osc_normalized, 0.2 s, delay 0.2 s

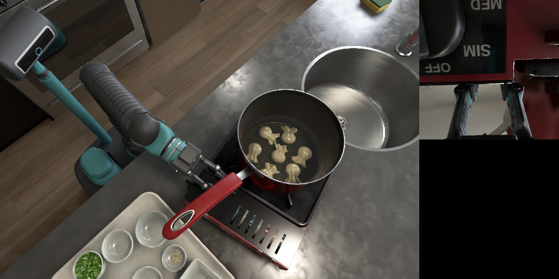R 72 -590 1012, 19 -94 -28, 98 19 0, 28. Camera -47 -698 1644, 27 31 -91, 70 -71 -3

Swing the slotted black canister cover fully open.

[0.000, 0.000, 0.000, 0.000, 0.000, 0.000, 1.00]
